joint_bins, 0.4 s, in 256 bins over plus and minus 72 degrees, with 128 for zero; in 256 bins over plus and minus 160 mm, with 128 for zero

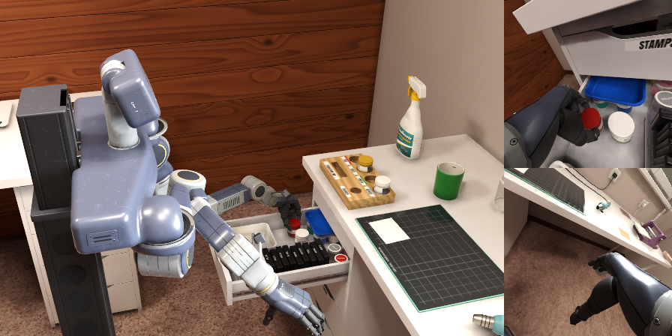R joints -70 78 101 143 -43 -70 -55, 347 -247 277, 3 1 -100, 92 -39 2, 96, tips 15 -12 123, 21 106 124, 4 106 125, -13 107 122, -28 104 102. L joints 25 16 -1 73 6 -44 21, 564 377 58, 27 -22 -94, -75 -66 -7, 28, tips 15 -17 124, 15 -75 125, 6 -44 74, -10 -40 66, -22 -39 59. Torso joints 382. Base. Camera 36 -1090 1254, 21 82 -53, 97 -25 0

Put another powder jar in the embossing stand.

128 128 128 128 128 128 128 255 128 128 128 128 128 128 128 128 128 128 128 128 128 128 128 128 129 128 132 128 124 129 27 128 118 126 129 138 126 128 128 126 128 128 126 129 128 126 128 128 128 128
